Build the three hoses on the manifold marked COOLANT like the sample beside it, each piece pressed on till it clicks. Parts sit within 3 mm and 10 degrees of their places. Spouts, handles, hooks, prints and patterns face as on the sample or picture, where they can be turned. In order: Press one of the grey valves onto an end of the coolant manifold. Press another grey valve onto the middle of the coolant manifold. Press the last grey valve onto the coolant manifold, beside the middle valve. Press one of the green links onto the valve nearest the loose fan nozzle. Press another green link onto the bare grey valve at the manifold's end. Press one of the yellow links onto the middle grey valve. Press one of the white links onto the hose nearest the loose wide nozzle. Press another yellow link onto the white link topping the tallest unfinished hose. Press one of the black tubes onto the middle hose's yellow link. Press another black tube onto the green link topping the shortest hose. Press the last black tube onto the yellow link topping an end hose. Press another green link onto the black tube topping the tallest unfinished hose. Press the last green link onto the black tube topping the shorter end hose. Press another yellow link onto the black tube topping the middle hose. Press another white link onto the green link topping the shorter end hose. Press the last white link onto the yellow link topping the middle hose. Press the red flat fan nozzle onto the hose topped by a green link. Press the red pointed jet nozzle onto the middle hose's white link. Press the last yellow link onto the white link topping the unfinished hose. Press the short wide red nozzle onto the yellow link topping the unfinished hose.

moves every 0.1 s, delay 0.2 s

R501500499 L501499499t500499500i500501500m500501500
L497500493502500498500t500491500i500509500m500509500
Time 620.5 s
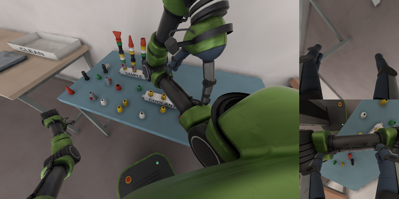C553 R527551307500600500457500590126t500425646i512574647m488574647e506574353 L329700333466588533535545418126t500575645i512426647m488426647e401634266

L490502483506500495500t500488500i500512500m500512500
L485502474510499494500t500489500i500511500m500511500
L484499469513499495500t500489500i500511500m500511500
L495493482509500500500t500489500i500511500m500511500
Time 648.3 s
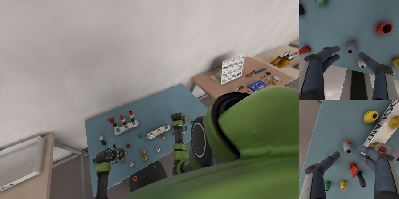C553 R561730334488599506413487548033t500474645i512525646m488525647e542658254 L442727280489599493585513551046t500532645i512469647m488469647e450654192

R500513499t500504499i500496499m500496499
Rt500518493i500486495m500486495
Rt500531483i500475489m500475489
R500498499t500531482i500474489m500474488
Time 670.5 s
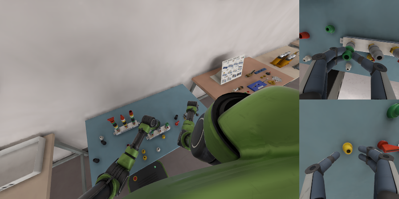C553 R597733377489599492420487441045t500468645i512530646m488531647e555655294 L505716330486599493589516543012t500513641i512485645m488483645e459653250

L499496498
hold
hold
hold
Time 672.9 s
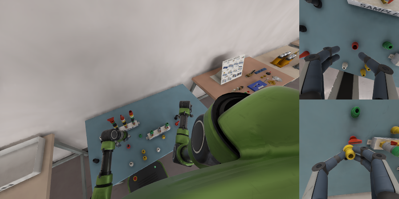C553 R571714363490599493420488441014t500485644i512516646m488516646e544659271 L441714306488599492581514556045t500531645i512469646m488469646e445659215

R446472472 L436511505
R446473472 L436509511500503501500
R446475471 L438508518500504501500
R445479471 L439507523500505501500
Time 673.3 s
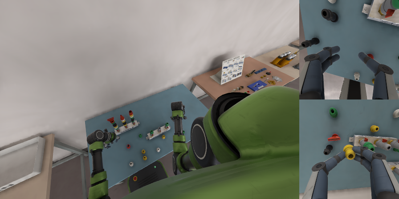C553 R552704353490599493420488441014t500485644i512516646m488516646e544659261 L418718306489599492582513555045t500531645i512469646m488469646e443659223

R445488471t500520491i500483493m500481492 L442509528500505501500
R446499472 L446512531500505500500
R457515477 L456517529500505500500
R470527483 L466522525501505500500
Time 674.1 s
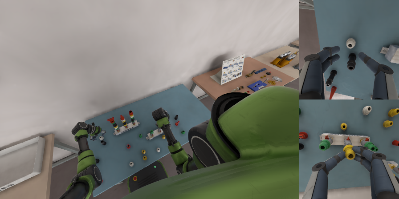C553 R523706338490599492420488441014t500485644i512516646m488516646e551658253 L386729323488599494588513545045t500531645i512469646m488469646e425652249

L501501499500501500500
hold
hold
hold
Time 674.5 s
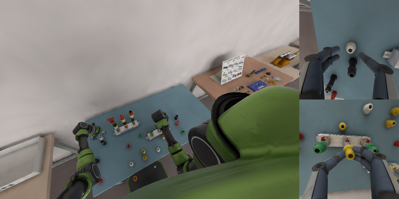C553 R523709338490599492420487441015t500484644i512516645m488516646e550658254 L385732323488599494589514544045t500531645i512469646m488469646e424652250

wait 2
R502500499 L501499500
hold
Rt500515494i500488495m500486494
hold
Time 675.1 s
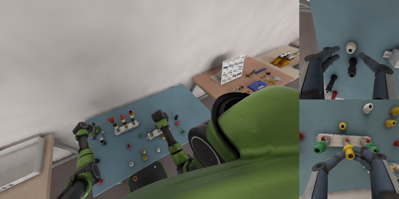C553 R523709338490599492420487441015t500484644i512516645m488516646e551658254 L385732324488599494589513544045t500531645i512469646m488469646e424652250

L501499499
hold
R500501500501500500500t500523489i500481492m500479491
R500505500502500501500t500526486i500478490m500476489
R500509500503500501500
R500513500
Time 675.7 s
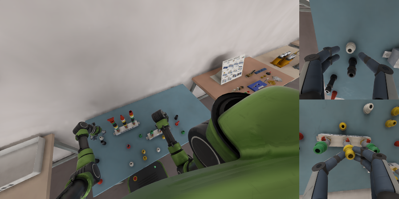C553 R523710338490599493420488441014t500485644i512516645m488516646e551658253 L386731324488599494589513544045t500531645i512469646m488469646e424652250

R501515499i500478490
R501516499
R501516500
R501516500
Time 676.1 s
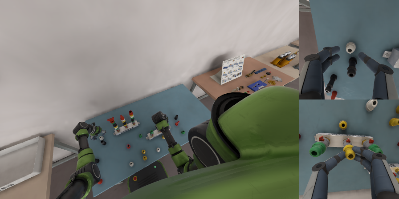C553 R523715338489599495420488441014t500485644i512516645m488516646e551657252 L386731324488599494589513544045t500531645i512469646m488469646e424652250

R502515500t500527486i500476489m500474488
R501516500t500532480i500474487m500472486
R501514500t500535477i500471486m500469484
R501510500t500536476i500469485m500467483
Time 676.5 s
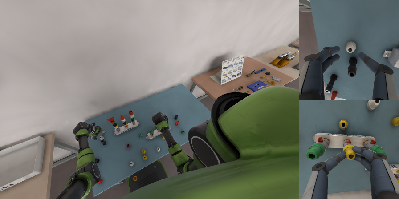C553 R523717340489599495420488441013t500486643i512516644m488516646e551658254 L386732325488599494589513544045t500531645i512469646m488469646e424652252

R501504499
R501499499
R501496499
hold
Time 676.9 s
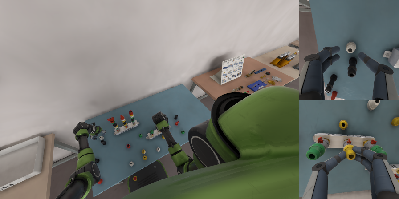C553 R523716339489599495420488441013t500486643i512516645m488517646e551657253 L386732324488599494589513544045t500531645i512469646m488469646e424652251

hold
hold
hold
hold
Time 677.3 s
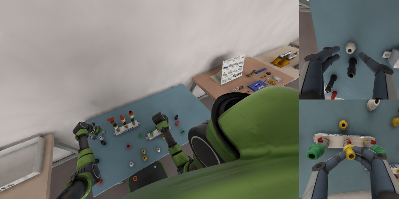C553 R523716338489599494420488441013t500486643i512516645m488517646e551657252 L386731323488599494589514544045t500531645i512469646m488469646e424652250

R501498500t500520490i500483494m500482493 L501510499t500492500i500508500m500508500
Rt500500499i500499500m500499500 L502520499t500489500i500512500m500512500
R501489500t500498500i500501500m500501500 L502525500t500489500i500512500m500512500
R503479501500502499500t500498500i500502500m500503500 L501522500t500498500i500501500m500501500
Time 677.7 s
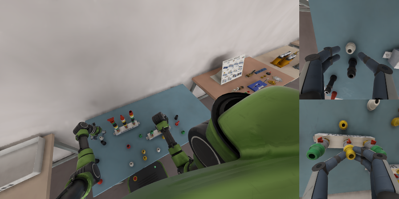C553 R523716339489599495420488441016t500485643i512518646m488518647e551657252 L386736324488599494589513544030t500524645i512477646m488477647e424651251

R513469505500504500500t500497500i500503499m500503499 Lt500489497i500508498m500508498
R525468509499507500500t500492501i500508500m500509500 L501506499t500498500i500503500m500503500
R539476513499510500500t500487502i500511501m500511500 Lt500497501
R549487517499512500500t500488502m500510500 L500498499t500495499i500504499m500505499
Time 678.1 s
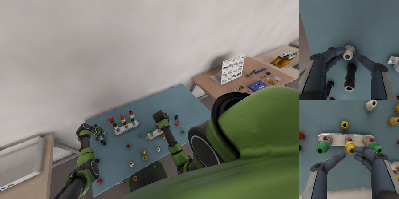C553 R527707340489599495418488444023t500481643i512521645m488521646e550658253 L386740324488599494589514544018t500517644i512482646m488482646e422650253

R556499519499513500500i500506501 L500489499t500478489i500517493m500517493
R558506519499513499500t500496501 L501477499500499500500t500466478i500527486m500527486
R558511519499514499500t500498500i500502500m500501500 L502462498t500471482i500524488m500524488
R556513517499515499500 L505452495500499500500t500473485i500524490m500525489
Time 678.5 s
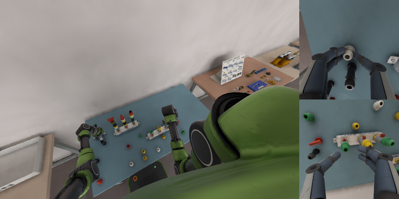C553 R545705347487599495410487457043t500470645i512530646m488531646e545658257 L386737324488599494589513544013t500514643i512484645m488483646e423651252

R551515515500515500500t500499500 L514449487500499500500i500524490
R542517512500513500500 L526453479i500524489m500526488
R529518509500511499500 L538465471500499500500i500524489
R517516505500508499500 L544477469i500523490m500525489
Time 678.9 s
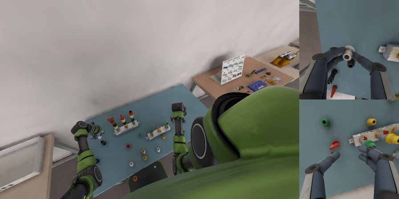C553 R563710352486599497405486474045t500468645i512531646m488531646e544659264 L390721320488599494588513545013t500514643i512484645m488483646e429655243

R508511501 L533488476
R503505500 L518495487t500474486m500524489
L505498496499499499500
Lt500475486i500522490
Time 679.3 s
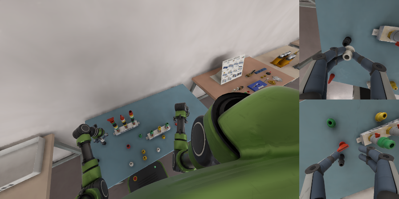C553 R567714354487599497403486481045t500468645i512531646m488531646e543659267 L401714312487599495588514546013t500514643i512484645m488483646e436658233

Lt500475487m500524490
L500500498500500500500
hold
hold
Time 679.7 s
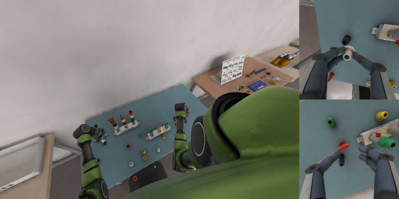C553 R567715354487599497403487481045t500468645i512531646m488531646e544659267 L402715312488599494588513546013t500514643i512484645m488483646e437658233

hold
R500499498 Lt500476488i500521491m500523490
L500500500
hold
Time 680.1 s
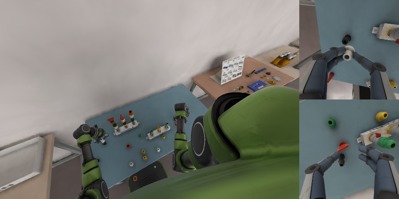C553 R567714354487599497403487481045t500468645i512531646m488531646e544659267 L402715312488599494588513546013t500514643i512484645m488483646e437658233

hold
hold
L510496494t500477489i500520492m500522491
L521494488
L536494482500499500500
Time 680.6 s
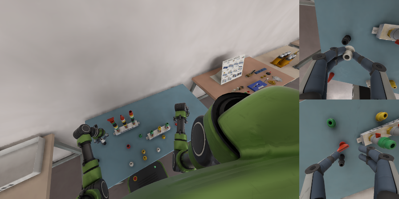C553 R567714354487599497403487481045t500468645i512531646m488531646e544659267 L402715312488599494588513546013t500514643i512485645m488483646e437658232

L548497480t500478489i500519492m500521491
L557497482500499500500
L562496485500499500500t500479490i500518492m500520491
L565494492
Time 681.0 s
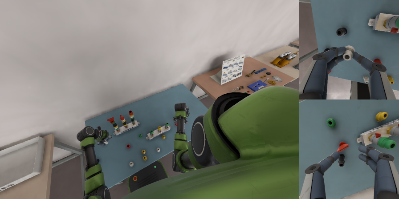C553 R567714354487599497403487481045t500468645i512531646m488531646e544659267 L415713307488599493587514547013t500515643i512485646m488484646e443659222

L565492499
L565489507
L564487513
L564486517
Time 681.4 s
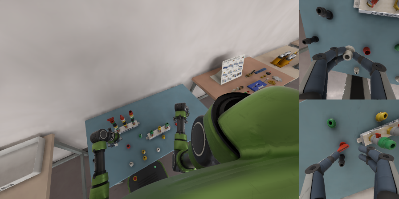C553 R567714354487599497403487481045t500468645i512531646m488531646e543659267 L440710305487599493587514548013t500515643i512485646m488484646e445659215

L563486521
L562486524500501499500
L561487526
L560489527
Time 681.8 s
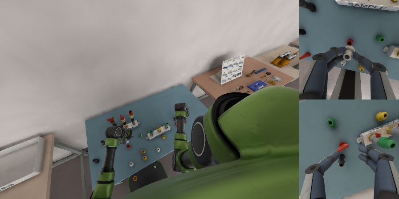C553 R567714354487599497403487481045t500468645i512531646m488531646e544659267 L462706312487599493587515547013t500515643i512485646m488484646e444659222

L560491527500501500500
L561493526500502500500
L561496525
L556500520500502499500
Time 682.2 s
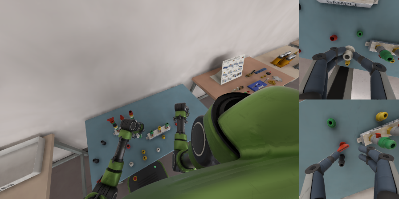C553 R567715354487599497403487481045t500468645i512531646m488531646e543659267 L483703322487599493588515546013t500515643i512485646m488484646e449657236

L549502515
L537503510
L526503506500501499500
L514502502
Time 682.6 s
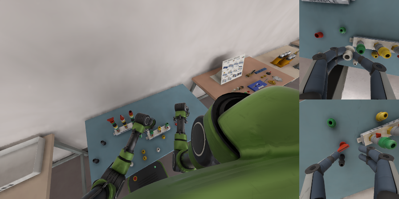C553 R567715354487599497403487481045t500468645i512531646m488531646e543659266 L500703328487599492588515544013t500515643i512485646m488484646e456654246

hold
hold
Lt500480491
L499499499
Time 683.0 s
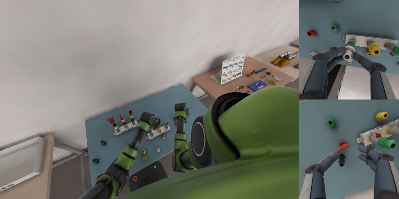C553 R567715354487599497403487481045t500468645i512531646m488531646e543659266 L505704329487599492589515544013t500515643i512485646m488484646e458653248

hold
hold
L499499499
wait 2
L498503498501500500500t500470483i500526487m500528486
L498507498t500465478i500530484m500532483
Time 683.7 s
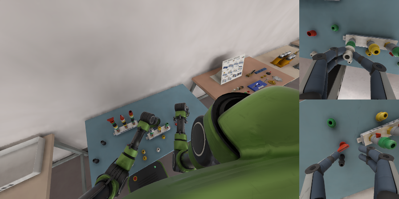C553 R567715354487599497403487481045t500468645i512531646m488531646e543659267 L505704329487599492589515544013t500515643i512485646m488484646e458653248

L498511498t500465477i500531483m500533482
L499513498
L500515499
L500516499
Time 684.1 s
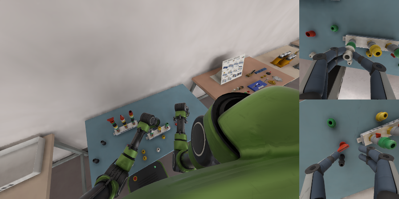C553 R567715354487599497403487481045t500468645i512531646m488531646e543659267 L504708329487599493589515544012t500514643i512485645m488484646e458654248

L500515500
L500515499
L499515498t500464475m500532483
L499516498
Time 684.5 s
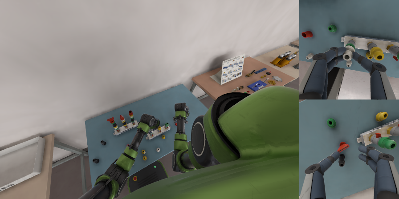C553 R567715354487599498403487481045t500468645i512531646m488531646e543659267 L505711330487599494589514544012t500514643i512485645m488484645e458653249

L498512498
L498507498
L498502498
L498498498
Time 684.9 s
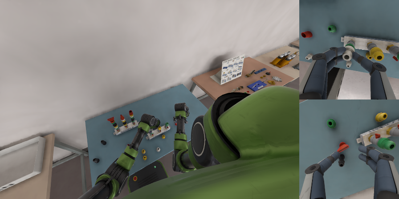C553 R567715355487599498403487481045t500468645i512531646m488531646e543659268 L505711331487599494589514544013t500514643i512485645m488483645e458653250

L498497498
hold
hold
L499497498
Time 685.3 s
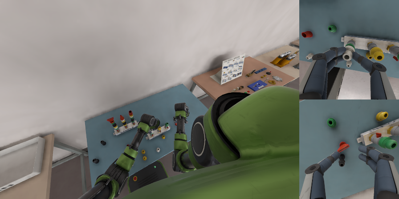C553 R566715354487599497403487481045t500468645i512531646m488531646e543659266 L504711329487599493589515544013t500514643i512485645m488483645e457653248

hold
R499497498 Lt500472483i500524489m500525489
R498489496500497500500 L499498498t500490496i500509497m500509497
R494481491500493500500 L499497498t500501500i500499500m500499500
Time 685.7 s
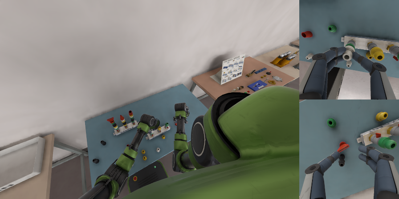C553 R566714354487599497403487481045t500468645i512531646m488531646e543659266 L504711329488599493589514544013t500514643i512485645m488483645e457654247

R485480478500489500500 L499489498500501500500t500502500i500498500m500498500
R476486465500487500500 L497478498500502500500t500503500i500497500m500497500
R467498457500486500500 L487468495500504500500t500503500i500496500m500496500
R460508455500485500500 L473467491500507500500t500512501i500488500m500489500
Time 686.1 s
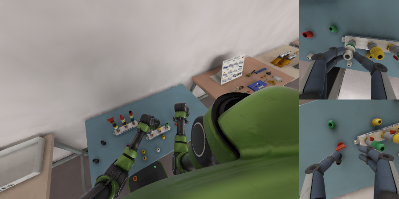C553 R561708346487599496406487468045t500468645i512531646m488531646e542658259 L504706329488599493589514542019t500517643i512482646m488481646e457654247

R455516458500486500500 L458479486500508500500t500512502i500489501
R453521463500487500500 L447494482500509500500t500511502i500491501
R453527469500488500500 L442507478500508500500m500496501
R455533475500489501500 L442513476500507500500
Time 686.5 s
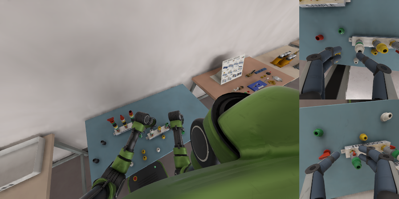C553 R548713334489599494412487454045t500468645i512531646m488531646e546656243 L492700326487599495593514535040t500529645i512472646m488471646e452656243

R464538482500491501500 L443516475500506500500
R475539488500493501500 L444516474500505501500t500501500i500499500
R486533493500495501500 L444516473
R493525497500496501500 L444515473500502501500
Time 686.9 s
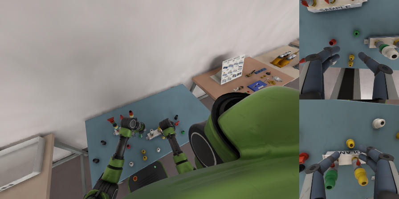C553 R534727327490599492418487444045t500468645i512531646m488531646e553654241 L469706317487599496595513527045t500532646i512470647m488469647e446658231

R498514498 L443514474
L442514476
L441514478
L440513481500499500500
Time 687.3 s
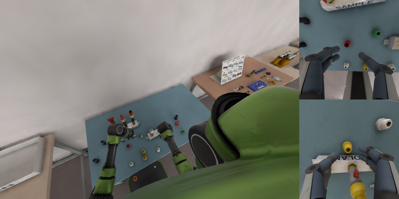C553 R533732326489599492420487441045t500468645i512531646m488531646e553655242 L449711308487599497596513526045t500532646i512469647m488469647e444659220

L439512486500498501500
L439512491500496501500
L438512497500495501500
L438512503500494501500
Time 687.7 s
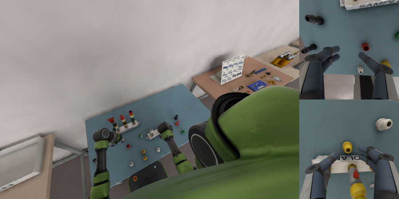C553 R533732326489599492420487441045t500468645i512531646m488531646e553655242 L430715304488599497595513528045t500532646i512469647m488469647e445659218

L438511509500493501500
L440511514500492501500
L447510517500492501500
L456510518500493501500
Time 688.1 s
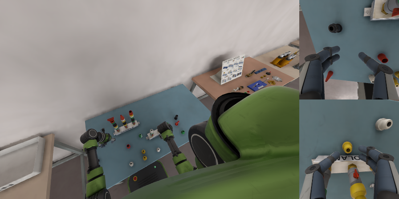C553 R533732326489599492420487441045t500468645i512531646m488531646e553655242 L409719306488599496593513536045t500532646i512469647m488469647e441659227

L468509515500494501500
L478508511500495500500
L489506505
hold
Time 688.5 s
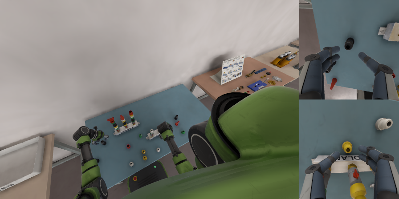C553 R533732326489599492420487441045t500468645i512531646m488531646e554655241 L395723312488599494589513543045t500532646i512469647m488469647e434657236

L500500500
hold
hold
hold
R500500500
